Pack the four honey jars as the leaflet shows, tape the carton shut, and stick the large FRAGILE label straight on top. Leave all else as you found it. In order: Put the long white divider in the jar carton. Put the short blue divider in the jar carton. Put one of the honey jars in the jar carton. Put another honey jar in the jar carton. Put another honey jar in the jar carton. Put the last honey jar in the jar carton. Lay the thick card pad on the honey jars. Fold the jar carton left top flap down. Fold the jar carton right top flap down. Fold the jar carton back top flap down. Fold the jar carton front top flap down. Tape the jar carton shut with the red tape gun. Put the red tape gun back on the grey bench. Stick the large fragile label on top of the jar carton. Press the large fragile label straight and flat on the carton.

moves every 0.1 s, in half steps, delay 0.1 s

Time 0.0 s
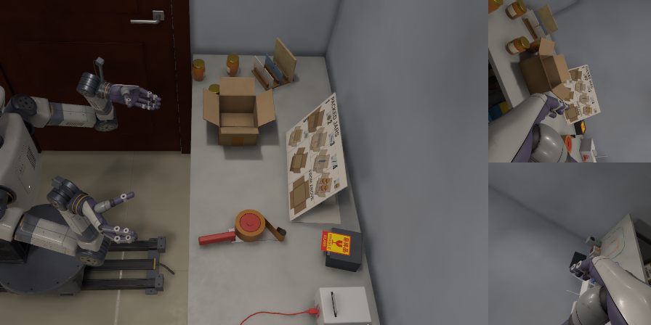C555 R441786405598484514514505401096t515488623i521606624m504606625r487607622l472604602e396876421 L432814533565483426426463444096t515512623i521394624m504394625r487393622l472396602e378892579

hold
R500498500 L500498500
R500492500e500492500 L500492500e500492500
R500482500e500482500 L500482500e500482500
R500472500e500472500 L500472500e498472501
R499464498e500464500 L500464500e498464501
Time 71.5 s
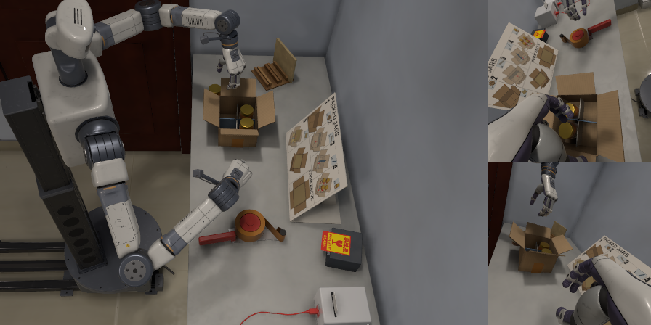C555 R511831471494591542551467579030t515524624i524570626m506569625r490541566l479539559e443824383 L503818572478596519446472579062t515492624i523415626m507415625r490460566l479461560e431785615

L496502508503484500500
L493504515507470503500
L491504519507462503500
L491506521507460503500
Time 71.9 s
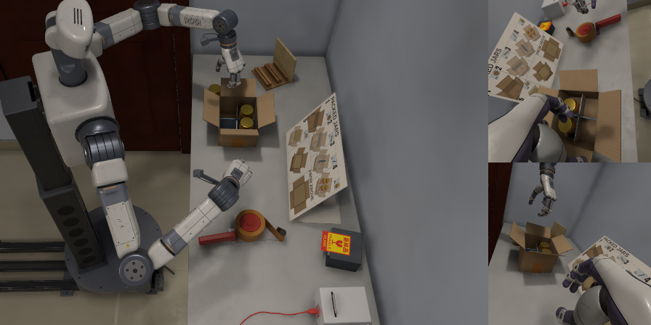C555 R511831471494591541551467579030t515524624i524570626m506569625r490541566l479539559e443824383 L502819574474595519436469571062t515492624i523415626m507415625r490460566l479461560e430785616

L491508521506460501500
L491510521506460501500
L491512521503460498500
L492512523504460495500
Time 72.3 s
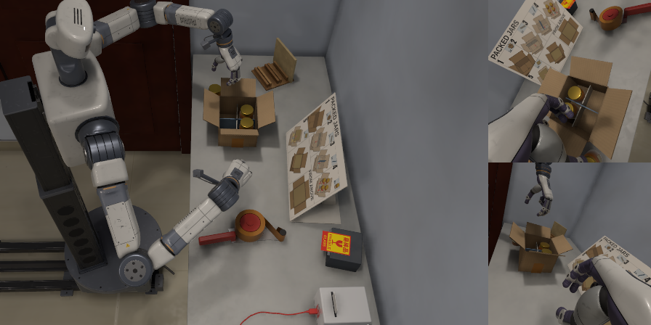C555 R511831471494591541551467579030t515524624i524570626m506569625r490541566l479539559e443824383 L500820578469594514420466550062t515492624i523415626m507415625r490460566l479461560e426785619

L490514524503460493500
L492514523503460493500e474498518
L493518525501460494500
L493518525501460494500
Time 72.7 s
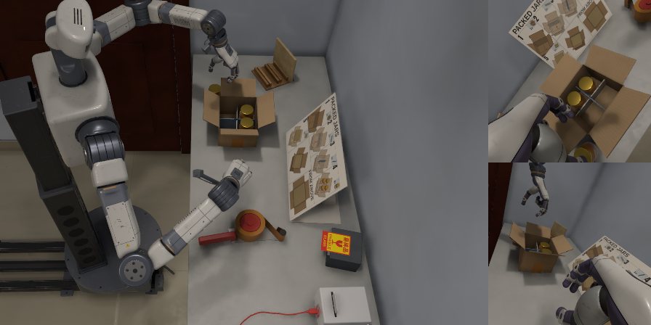C555 R511831471494591542551467579030t515524624i524570626m506569625r490541566l479539559e443824383 L498824582470595507407470523062t515492624i523415626m507415625r490460566l479461560e419785624

L493520525503458493500
L490520524503460493500
L490520524503460493500
L491522526501460494500
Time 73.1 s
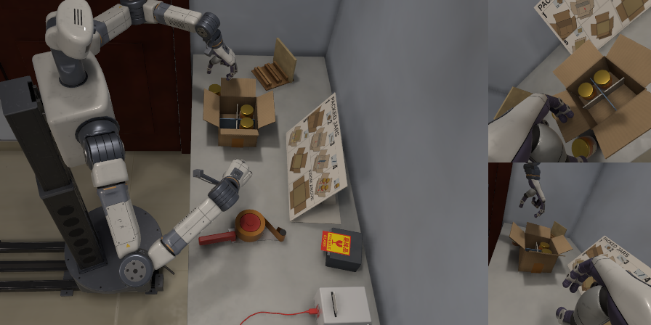C555 R511831471494591542551467579030t515524624i524570626m506569625r490541566l479539559e444824383 L497827586473596501404473499062t515492624i523415626m507415625r490460566l479461560e415787626

L491522526500460490500
L490524527499462488500
L490524527500462486500
L488526528498462484500
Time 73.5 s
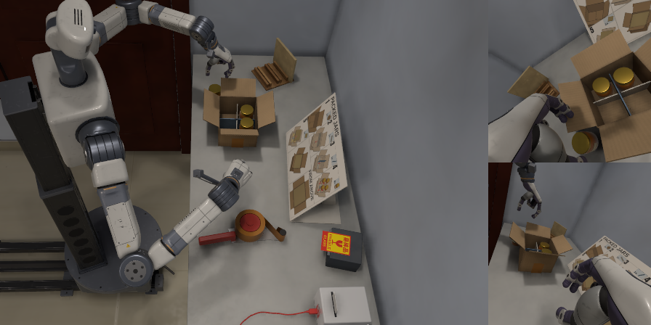C555 R511831471494591542551467579030t515524624i524570626m506569625r490541566l479539559e444824383 L495831591480598495406480474062t515492624i523415626m507415625r490460566l479461560e410789628

L488526528498462484500
L488526528498462484500
L490526527498462484500e471510508
L490528527498462484500
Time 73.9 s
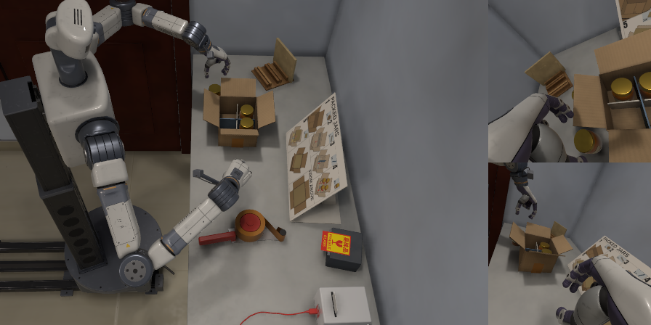C555 R511831471494591542551467579030t515524624i524570626m506569625r490541566l479539559e444824383 L494837597493599490414489450062t515492624i523415626m507415625r490460566l479461560e403793630

L488530528498462484500
L488532528497462485500
L488534525497462485500
L493538522500464486500
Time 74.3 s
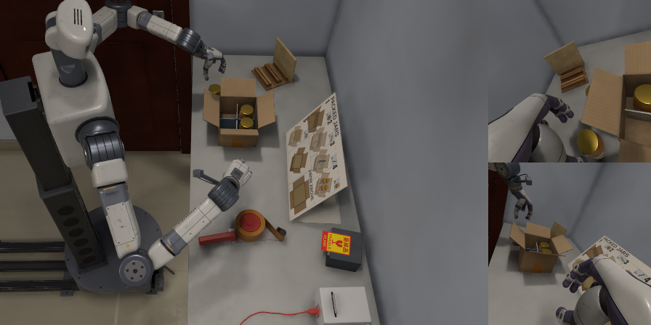C555 R511831471494591542551467579030t515524624i524570626m506569625r490541566l479539559e443824383 L492843602508599488431497428062t515492624i523415626m507415625r490460566l479461560e397797631

L498548511500476490500
L502556503
L503542500
hold
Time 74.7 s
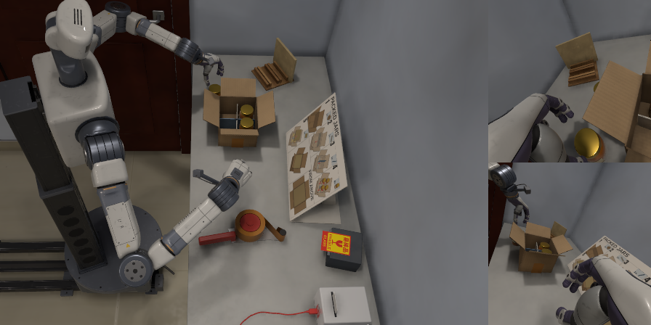C555 R511831471494591541551467579030t515524624i524570626m506569625r490541566l479539559e443824383 L492852604514598489439500421062t515492624i523415626m507415625r490460566l479461560e396801630

hold
hold
L503516498
L505534497
L505546494e507514493
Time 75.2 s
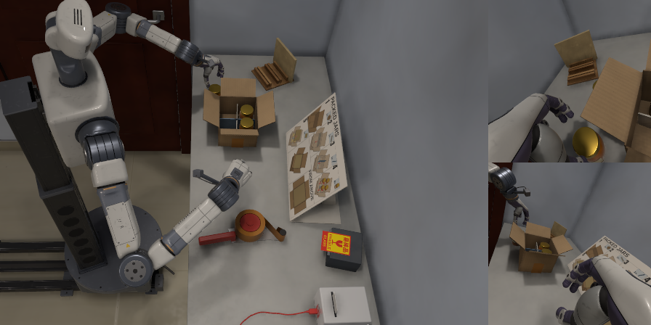C555 R511831471494591541551467579030t515524624i524570626m506569625r490541566l479539559e443824383 L492853604514598489439500421062t515492624i523415626m507415625r490460566l479461560e397802630

L504544495e507512493
L505540497
L505538497
L503524498
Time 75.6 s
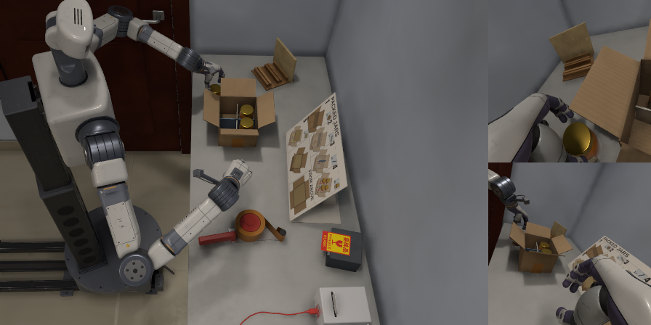C555 R511831471494591541551467579030t515524624i524570626m506569625r490541566l479539559e443824383 L493863603514598489439500421062t515492624i523415626m507415625r490460566l479461560e398806628

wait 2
L500500500
hold
Lt500495500i500504500m500505500
hold
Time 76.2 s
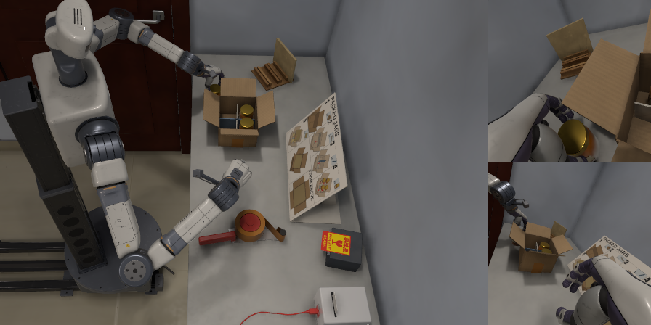C555 R511831471494591541551467579030t515524624i524570626m506569625r490541566l479539559e443824383 L494865603514598489439500421062t515492624i523415626m507415625r490460566l479461560e398806628

Li500504500m500505500
Lt499496500i500504500m500505500
Lt499501500i500505500m500505500
Li500505500m500505500
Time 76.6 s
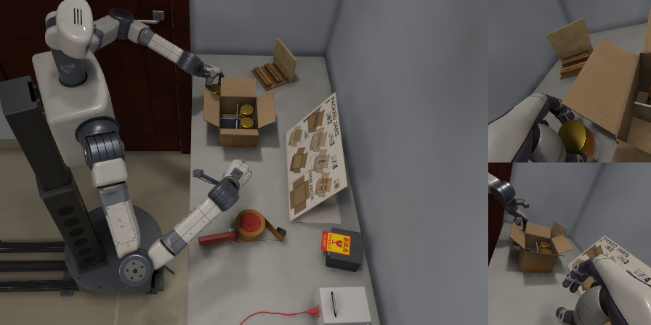C555 R511831471494591541551467579030t515524624i524570626m506569625r490541566l479539559e443824383 L494865603514598489439500421053t515488624i523419626m507421625r490460566l479461560e398806628

Lt500501500i500505500m500499500
Li500506500m500499500
Li500503500
Lt501489499i500505499m500506499r500500499l500500499
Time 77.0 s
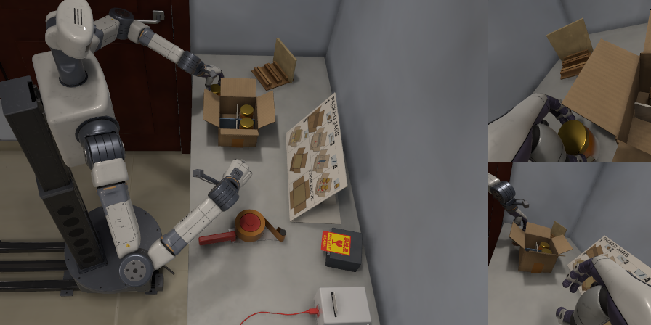C555 R511831471494591541551467579030t515524624i524570626m506569625r490541566l479539559e443824383 L494865603514598489439500421051t515489625i523424626m507422625r490460566l479461560e398806628

Lt501478497i499510498m499511498r500500497l500500497
Lt502470494i499515496m499515496
L499496513r500500497
L498490538t502470493i498517496m500515496r500500497l501499498
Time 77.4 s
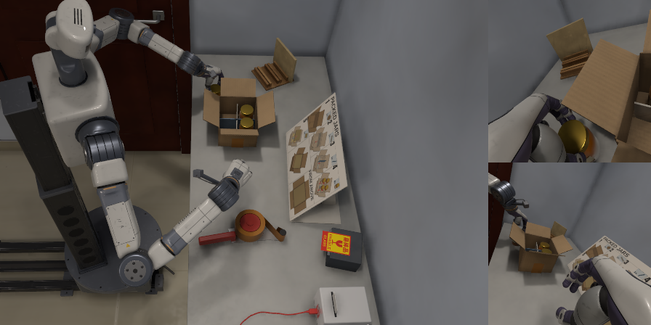C555 R511831471494591541551467579030t515524624i524570626m506569625r490541566l479539559e443824383 L494865603514598489439500421046t515486624i524426625m506425625r490460563l479461557e398806628

L498474556l501499498
L497456551r500500497l501499498
L499430533r500500497l500500498
L499412513e493462515
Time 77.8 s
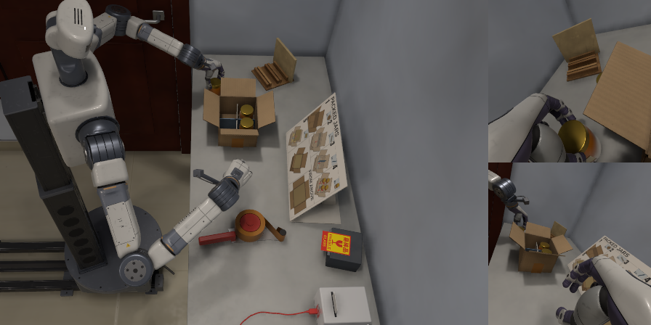C555 R511831472494591541551467579030t515524624i524570626m506569625r490541566l479539559e443824383 L493861611514598489439500421046t515486624i524426625m506425625r490460561l479460555e395803630

L502398503r500499498l500500498e502456513
L500396500
L500394500
L500390497r499499499l500499498
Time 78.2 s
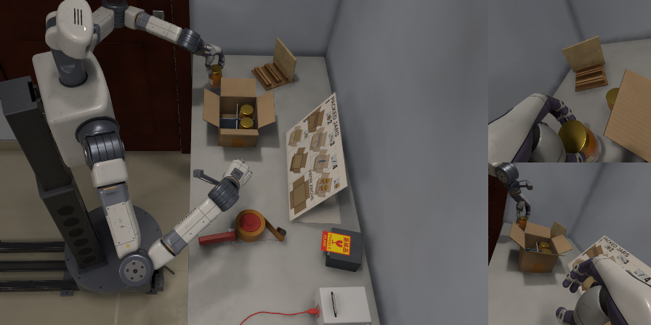C555 R511831471494591541551467579030t515524624i524570626m506569625r490541566l479539559e443824383 L493841613514598489439500421046t515486624i524426625m506425625r491459558l479460553e394794633

L502390486
L506402471
L514424446r500499499e543476492
L519452426e559482483
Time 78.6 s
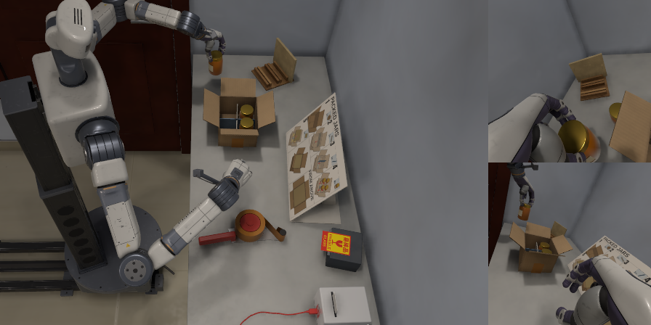C555 R511831472494591541551467579030t515524624i524570626m506569625r490541566l479539559e443824383 L494823610514598489439500421046t515486624i524426625m506425625r490459557l478459551e397790633

L525474404e575490474
L527490393e584504463
L530496386e588506455
L530502383e590506447
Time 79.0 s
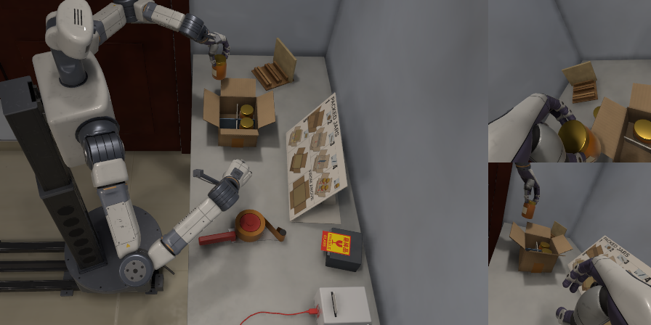C555 R511831472494591541551467579030t515524624i524570626m506569625r490541566l479539559e444824383 L498817594514598489439500421046t515486624i524426625m506425625r490458556l478459551e410788628

L528512384e588508440
L527518386e581512438
L526526388e574516435
L525534394e568520433
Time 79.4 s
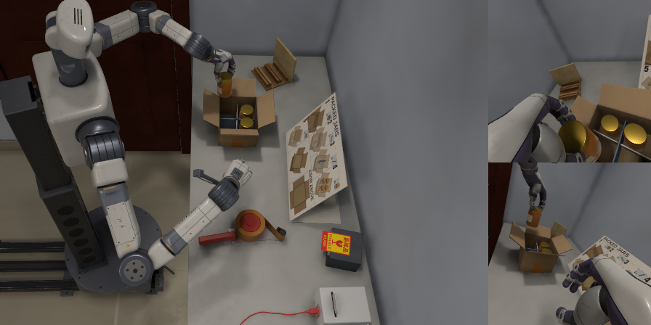C555 R511831471494591541551467579030t515524624i524570626m506569625r490541566l479539559e443824383 L504819571514598490439500421046t515486624i524426625m506425625r490458556l478459551e427790617

L520544415e550524443
L512556448e525530463
L504552478e506526484
L499530496
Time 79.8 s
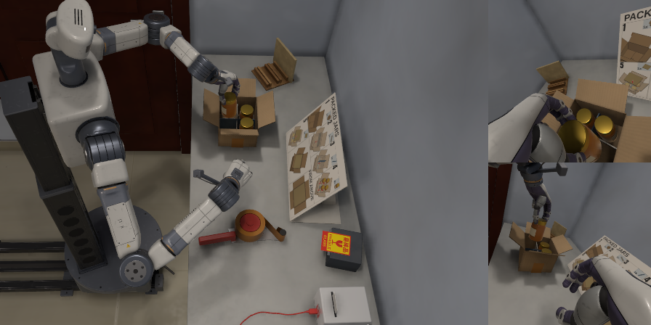C555 R511831471494591541551467579030t515524624i524570626m506569625r490541566l479539559e444824383 L508828554514599490439500421046t515486624i524426625m506425625r490458556l478459551e437794606

L500506500
hold
hold
L506510501501500504500
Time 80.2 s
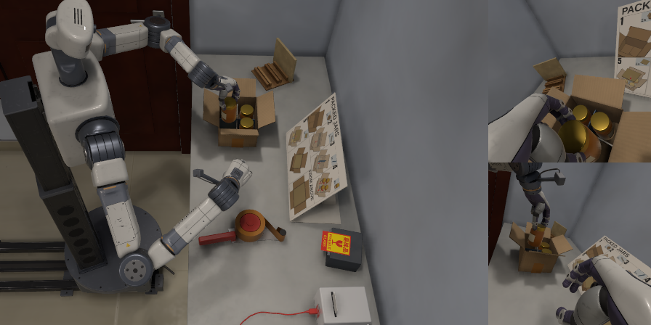C555 R511831472494591541551467579030t515524624i524570626m506569625r490541566l479539559e443824383 L508832554514598489439500421046t515486624i524426625m506425625r490458556l478459551e437796606

L511522502501500509500
L506534498501500509500t501470493m500515495r500499499
L496538491
L489542488
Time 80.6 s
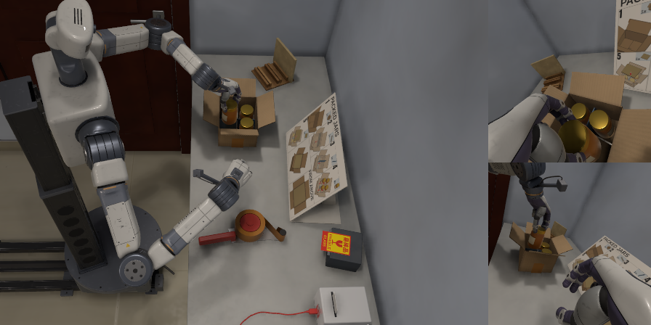C555 R511831472494591541551467579030t515524624i524570626m506569625r490541566l479539559e443824383 L509836554510599490439498421046t515486624i524426625m506425625r490458556l478459551e438798604

L489544488
L495544493e497518495
L499548498e495518496
L506550508e493516500
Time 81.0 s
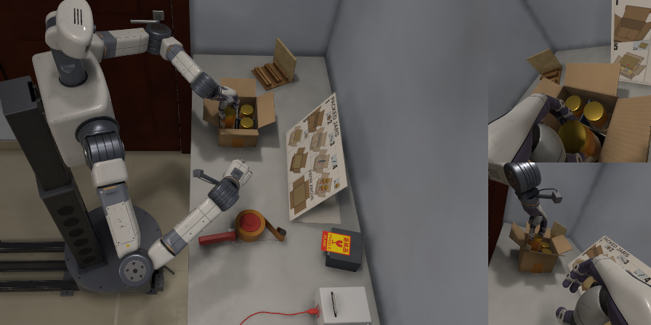C555 R511831471494591541551467579030t515524624i524570626m506569625r490541566l479539559e443824383 L508845552509599490439498421046t514486624i524426625m506425625r490457556l478459551e437802603

L509552516
L509552520
L510548517
L506538513
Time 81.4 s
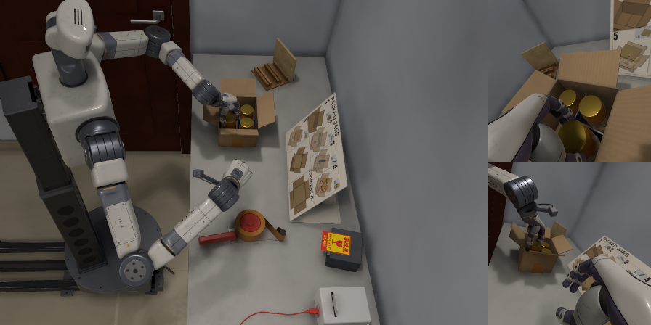C555 R511831471494591541551467579030t515524624i524570626m506569625r490541566l479539559e443824383 L509855554509599490439498421046t514486624i524426625m506425625r490457556l478459551e435806603

L505528507
L501518502
L500516500
hold
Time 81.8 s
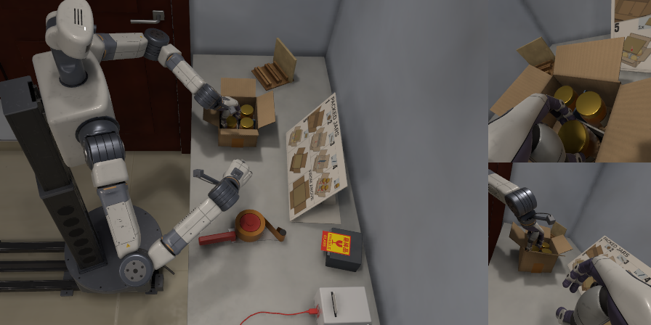C555 R511831471494591541551467579030t515524624i524570626m506569625r490541566l479539559e443824383 L510862556509599490439498421045t514486624i524426625m506425625r490457556l478459551e434809602

hold
hold
Lt503470493i498515497
hold
L500500500t502484498i499508499m500508498
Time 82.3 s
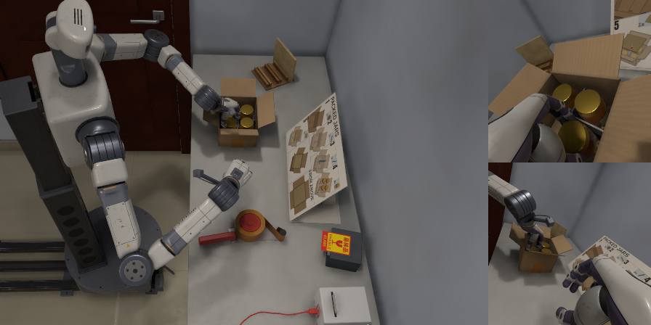C555 R511831471494591541551467579030t515524624i524570626m506569625r490541566l479539559e443824383 L510863556509599490439498421046t514486624i524426625m506425625r490457556l478459551e434810602

Lt499500500i500501500m500501500
Lt500502500i500498500m500498500
Lt500504500i500496500m500496500
Lt500507500i500489500m500490500r500501502l500501501
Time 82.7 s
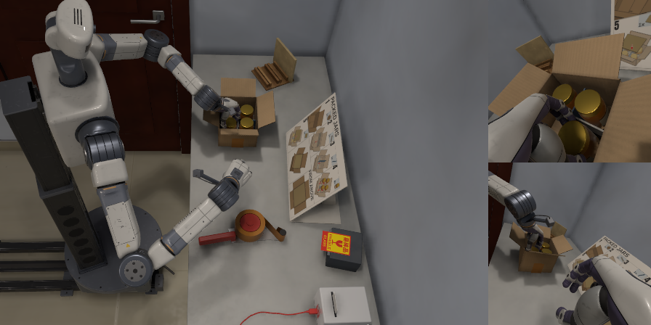C555 R511831471494591541551467579030t515524624i524570626m506569625r490541566l479539559e443824383 L510863556509599490439498421051t514490624i524424626m506423625r490457556l478459551e434810602

Lt501505500m500491500r500502506l500502505
Lt501501500m500494500r500501504
Lt501498500r500503504
L500492500t500497500r500501505
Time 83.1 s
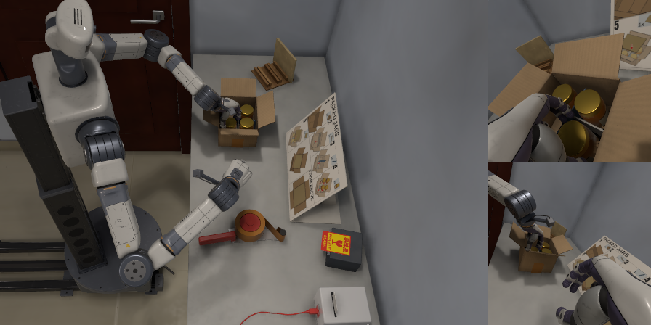C555 R511831471494591541551467579030t515524624i524570626m506569625r490541566l479539559e443824383 L510863556509599490439498421064t515494624i524415626m506415625r490459560l478461555e434810602

L500474500l501500502
L500454500t500499500e509474506
L500442500r500500502
L500432500r500500501l500500502
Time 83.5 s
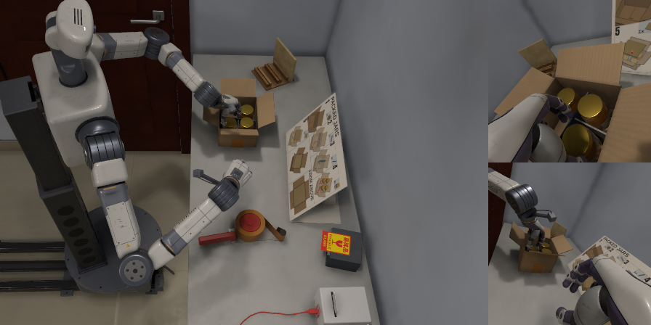C555 R511831471494591541551467579030t515524624i524570626m506569625r490541566l479539559e443824383 L510857556509599490439498421062t515492624i524415626m506415625r490460565l479461557e435808603

L501424504
L505422518500504500500l500500502
L512432538500514500500e489458532
L519446562500526500500e470456551
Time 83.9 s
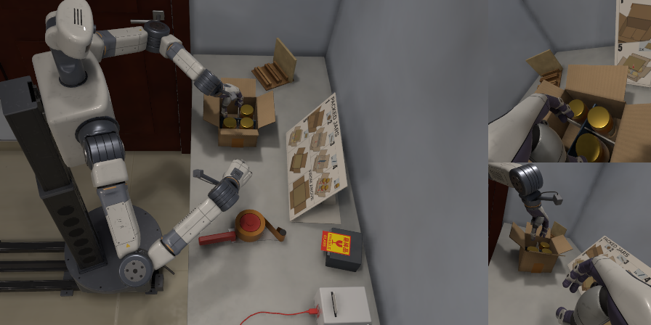C555 R511831471494591542551467579030t515524624i524570626m506569625r490541566l479539559e443824383 L511843558509599490438498422062t515492624i524415626m506415625r490460566l479461559e436801605

L527458584499534498500
L530470594499538498500
L533476599499538498500
L533484599499538498500
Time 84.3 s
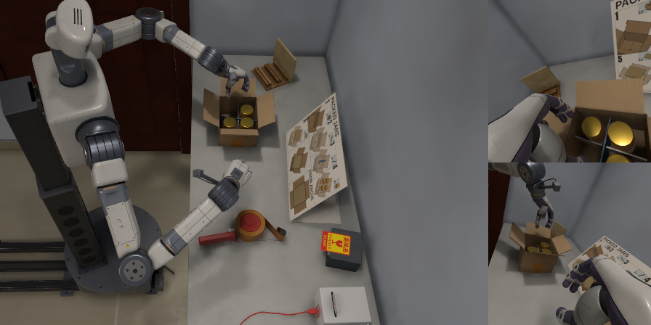C555 R511831471494591542551467579030t515524624i524570626m506569625r490541566l479539559e443824383 L516835573507599488421498438062t515492624i524415626m506415625r490460566l479461559e429794615

L534488601498538497500
L533496599498540497500
L533500599498540497500
L531508596499538498500
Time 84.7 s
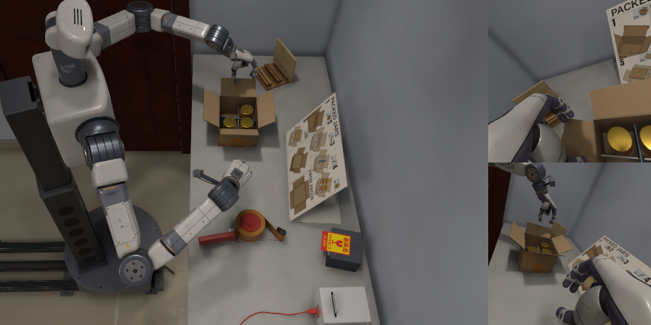C555 R511831471494591542551467579030t515524624i524570626m506569625r490541566l479539559e443824383 L522833592505599485408498460062t515492624i524415626m506415625r490460566l479461559e421792621

L528518588500538497500
L523538567500538497500
L516564543499540496500e509524489
L508580519499532498500
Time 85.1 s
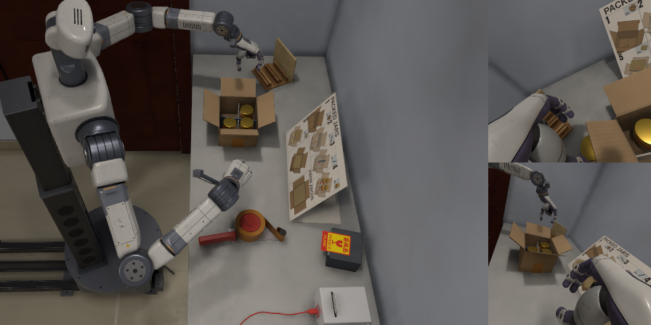C555 R511831471494591541551467579030t515524624i524570626m506569625r490541566l479539559e443824383 L528838608502599483401499485062t515492624i524415626m506415625r490460566l479461559e420793622

L503584500
L501564494
L498534494
L499508498
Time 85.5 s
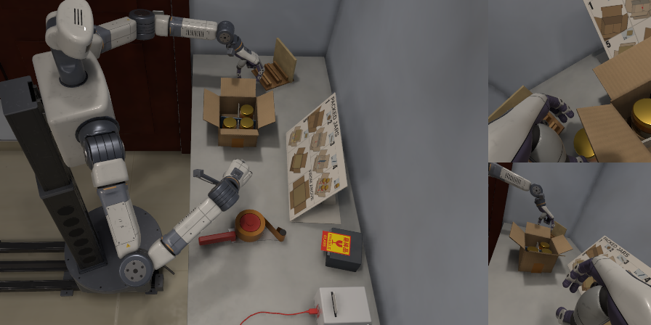C555 R511831471494591541551467579030t515524624i524570626m506569625r490541566l479539559e444824383 L528852608500598482400500496062t515492624i524415626m506415625r490460566l479461559e422799619

hold
L500500500
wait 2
L499518496
L500536493
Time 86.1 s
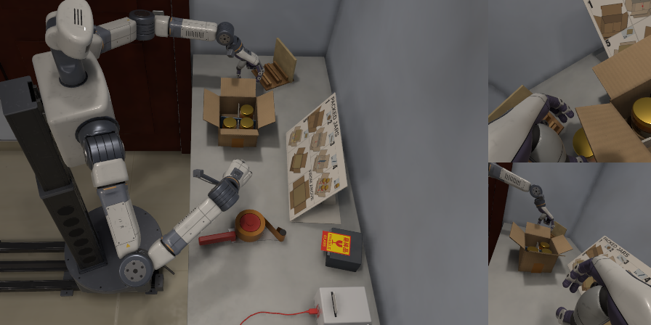C555 R511831471494591541551467579030t515524624i524570626m506569625r490541566l479539559e444824383 L528853608501598483400500496062t515492624i524415626m506415625r490460566l479461559e422800619

L499548491
L500542493
L500540493
L500536493
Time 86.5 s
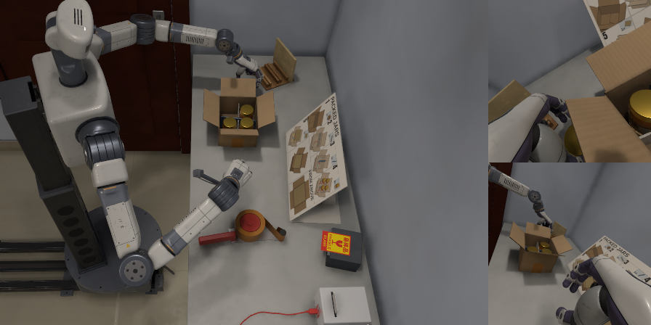C555 R511831471494591541551467579030t515524624i524570626m506569625r490541566l479539559e444824383 L528862607500598482400500496062t515492624i524415626m506415625r490460566l479461559e422804617

L501524494
hold
L500502500
hold
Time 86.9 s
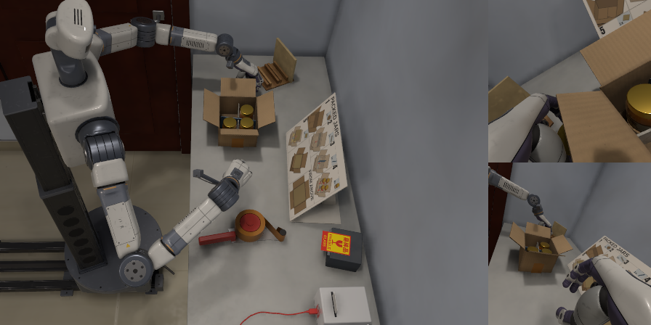C555 R511831471494591541551467579030t515524624i524570626m506569625r490541566l479539559e443824383 L528865606501598482400500496062t515492624i524415626m506415625r490460566l479461559e422805616

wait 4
L501500502
hold
hold
hold
Lt500495500i500504500m500505500
hold
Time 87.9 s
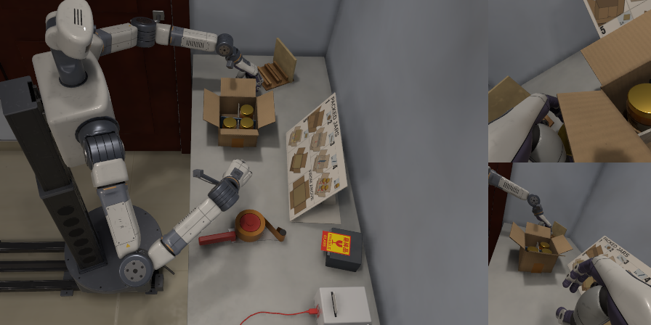C555 R511831471494591541551467579030t515524624i524570626m506569625r490541566l479539559e443824383 L528865606501598483400500495062t515492624i524415626m506415625r490460566l479461559e422805616

Lt500495500i500504500m500505500
Lt500501500i500505500m500505500
Lt500501500i500505500m500505500
Li500505500m500505500
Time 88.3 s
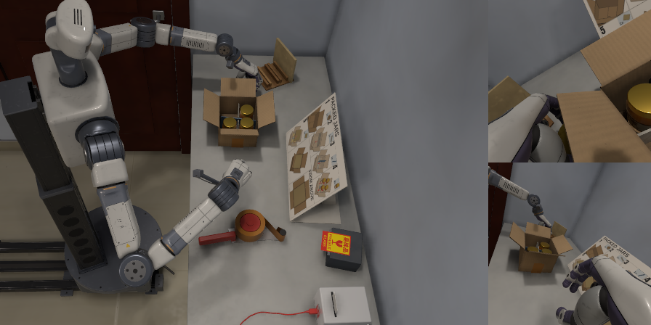C555 R511831471494591541551467579030t515524624i524570626m506569625r490541566l479539559e443824383 L528865606501598483400500496054t515489624i524420626m506421625r490460566l479461559e422805616

Li500506500m500505500
Li500506500m500501500
Li500503500
Lt501488499i499504499m500505498r500499499l500500499
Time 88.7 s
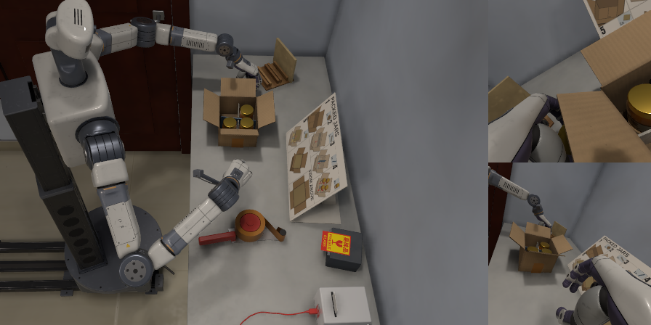C555 R511831471494591541551467579030t515524624i524570626m506569625r490541566l479539559e443824383 L528865606501598482400500496050t515490624i524426626m506425626r490460566l479461559e422805616

Lt501477497i499509498m499511497r500500497l500500497
Lt502469494i498514496m499515495
L505498511r500500497l501499497
L516490533t502469494i498516497m500516496r500500497l501499498
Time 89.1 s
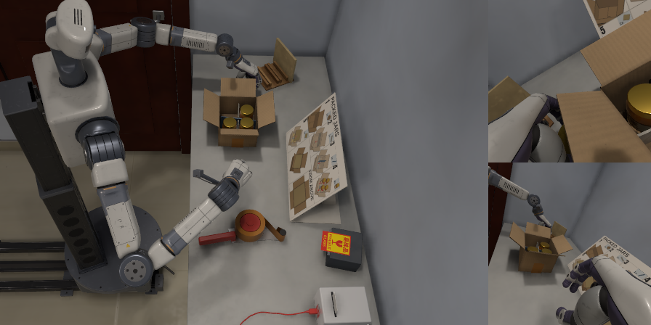C555 R511831471494591541551467579030t515524624i524570626m506569625r490541566l479539559e443824383 L528865606501598482400500496046t515487624i524426625m506426625r490460563l479461557e422806616

L523478547r500500497l501499498
L524460544r500500497l500500498
L517436527e517462503
L508416514m500515495r500499497l500500498
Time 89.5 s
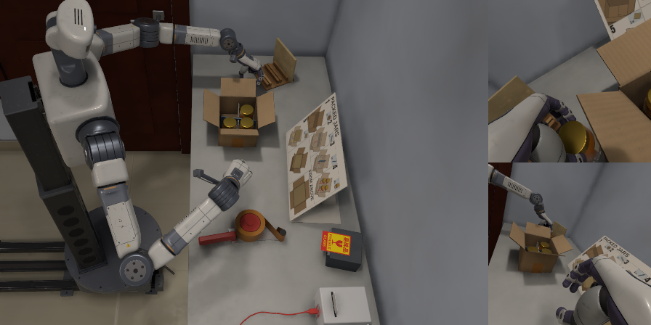C555 R511831472494591541551467579030t515524624i524570626m506569625r490541566l479539559e444824383 L532862613500598482400499496046t515488625i524427626m506426626r491460560l479460554e426804613

L502404506
L498402501
L500398500500504500500t501469493r499499499l500499498
L500400500500512500500
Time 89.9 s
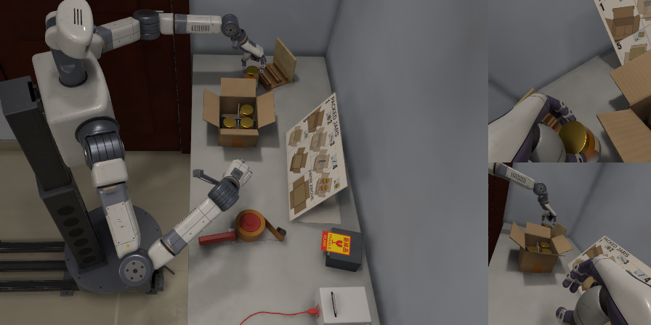C555 R511831471494591541551467579030t515524624i524570626m506569625r490541566l479539559e443824383 L533845615501598483400500496046t515488625i524427626m506426626r491459558l479460553e427795616

L500400493500522500500
L496402488500532500500r500499499
L488414476500538500500
L479434463500540500500e503470500
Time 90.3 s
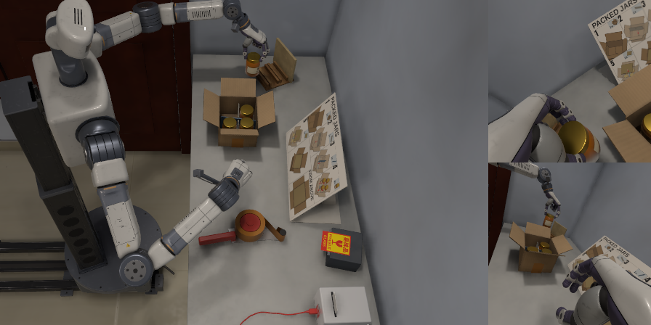C555 R511831472494591541551467579030t515524624i524570626m506569625r490541566l479539559e443824383 L532827614498598483400500508046t514488624i524427626m506426626r490458557l478459551e428788617

L466458445500540500500e490486510
L459476431500540500500e485498513
L453492420498540501500e479512512
L452502414498540501500e483516510
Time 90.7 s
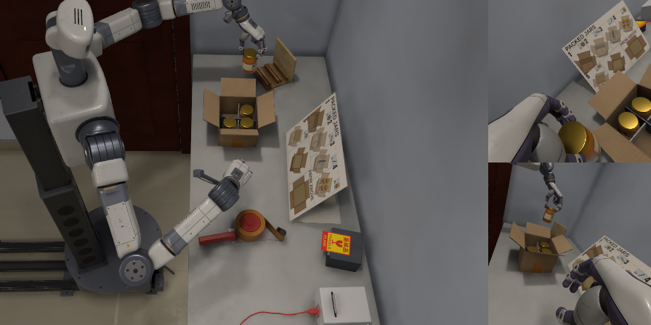C555 R511831472494591541551467579030t515524624i524570626m506569625r490541566l479539559e443824383 L527817605494599484406500535046t514488624i524427626m506426626r490458556l478459551e428784618

L452510414500538500500e484520509
L452518414500538500500e489520505
L452528419498540501500
L456534424498540501500t503469494i498515496r500499499
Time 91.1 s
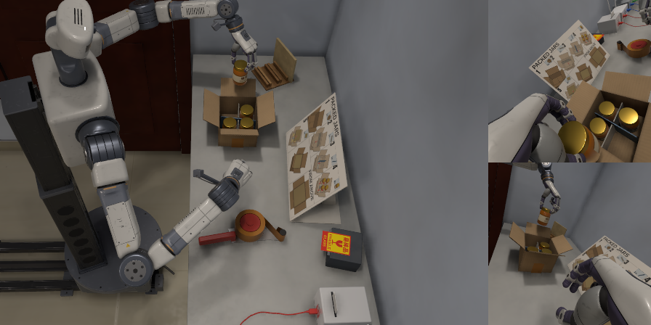C555 R511831471494591541551467579030t515524624i524570626m506569625r490541566l479539559e443824383 L517819588491599487418500558046t514487624i524427626m506426626r490458556l478459551e424788620

L466546438498532501500
L480558461
L490552483
L497530495500500500500
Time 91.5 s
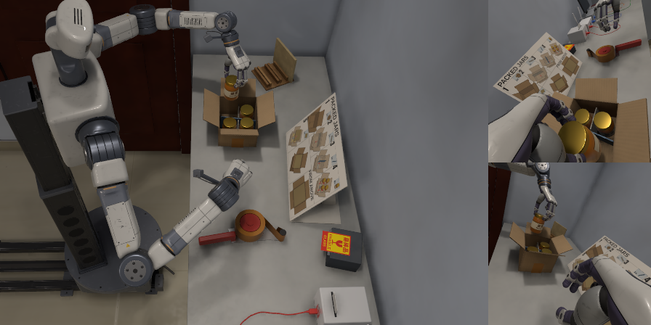C555 R511831471494591541551467579030t515524624i524570626m506569625r490541566l479539559e443824383 L510828576487598488432500574046t514488625i524427626m506426626r490457556l478459551e424794619

hold
hold
hold
hold
